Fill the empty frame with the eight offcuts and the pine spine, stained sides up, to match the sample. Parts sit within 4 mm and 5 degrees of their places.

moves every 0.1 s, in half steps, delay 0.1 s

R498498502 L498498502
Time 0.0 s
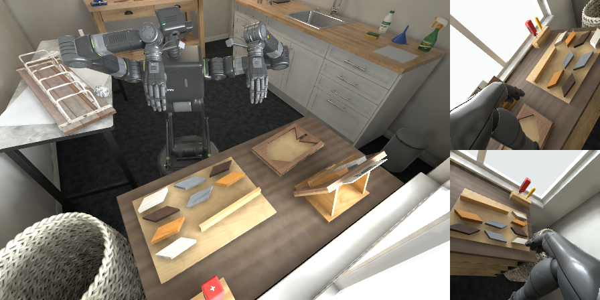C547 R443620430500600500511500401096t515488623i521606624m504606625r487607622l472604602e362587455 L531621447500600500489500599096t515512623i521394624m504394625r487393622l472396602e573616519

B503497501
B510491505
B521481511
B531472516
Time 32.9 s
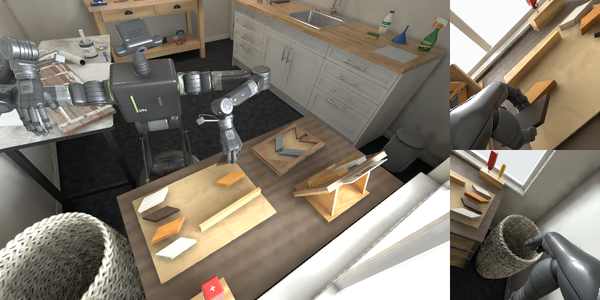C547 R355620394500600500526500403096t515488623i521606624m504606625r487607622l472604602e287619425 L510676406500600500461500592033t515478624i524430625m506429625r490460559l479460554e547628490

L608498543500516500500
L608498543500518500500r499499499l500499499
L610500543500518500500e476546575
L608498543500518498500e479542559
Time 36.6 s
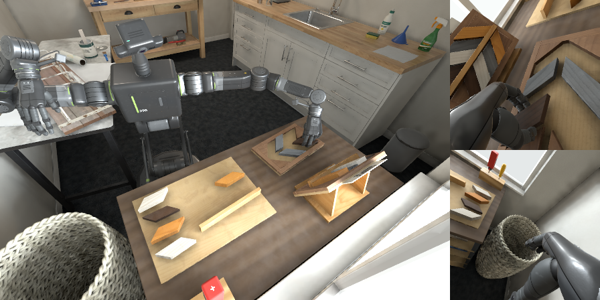C547 R356620395500600500526500403096t515488623i521606624m504606625r487607622l472604602e287619425 L607688443501600510513490599033t515477624i524430625m506429625r490458556l478458551e547635501

L500510498510500498500
L502508500
L504504502
L506500504
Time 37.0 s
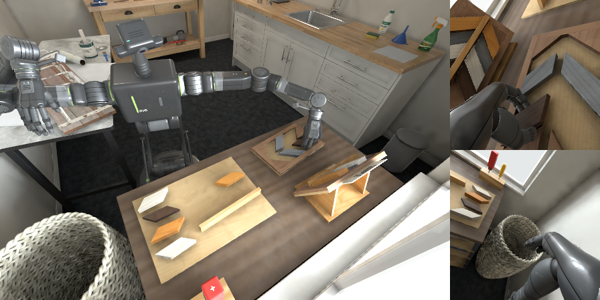C547 R356620395500600500526500403096t515488623i521606624m504606625r487607622l472604602e287619425 L607690443502599516513484598033t515477624i524430625m506429625r490458556l478458551e547634498

L504498502
L500498500
hold
hold
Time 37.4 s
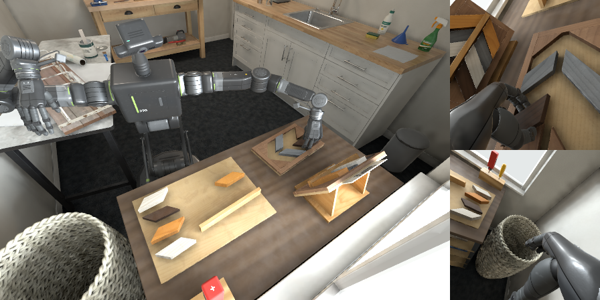C547 R356619395500600500526500403096t515488623i521606624m504606625r487607622l472604602e287619425 L608691443502599516513484598033t515478624i524430625m506429625r490458556l478458551e547634497

L500498500t501491498i499505499m500504499r500499500
Lt500499500i500501500m500501500r500500499
L502498500t500501500i500499500m500499500r500501500
L502494500t500501500i500498500m500498500r500501500
L500480500t500501500i500498500m500498500
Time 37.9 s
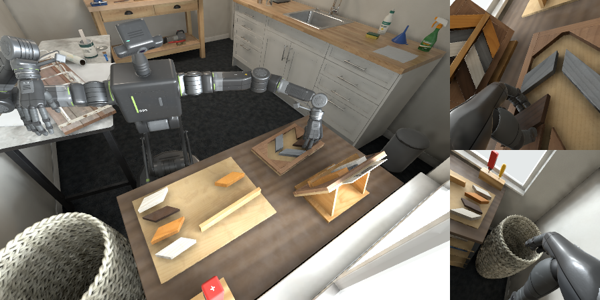C547 R356620395500600500526500403096t515488623i521606624m504606625r487607622l472604602e287619425 L608691443502599516513484598036t516479624i524429625m506428625r490458556l478458551e547634497

L496460498t500502500i500497500m500497500r500499500e500486506
L480438491498496500500t500504500i500495500m500496500r500500503l500501501
L461430480498494500500m500496500r500501503l501502505
L434446465498490498500r500501507l500501504
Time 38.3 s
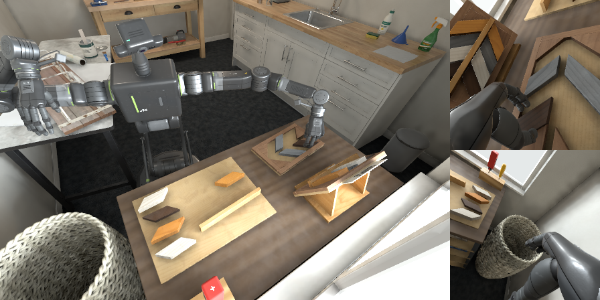C547 R356619394500600500526500403096t515488623i521606624m504606625r487607622l472604602e287619425 L607684442502599515512485598042t516481624i524425625m506425625r490458557l478458551e547632498

L412468450498490498500r500501505l501502504
L401486443498488498500l501502503
L397494441498490500500r500500502l501501503
L397498441498490500500r500500502
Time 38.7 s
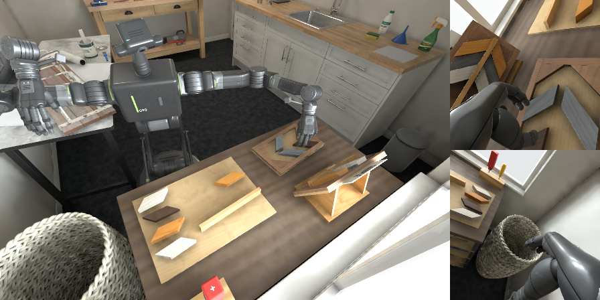C547 R356620395500600500526500403096t515488623i521606624m504606625r487607622l472604602e287619425 L592677434503599514505486599046t516484624i524422625m506422625r490460563l479461557e546636508

L395498439498490500500r500500502
L395496439496488500500t499500500l500500501
L397498439496488502500r500500501l500500501
L397498441496488502500
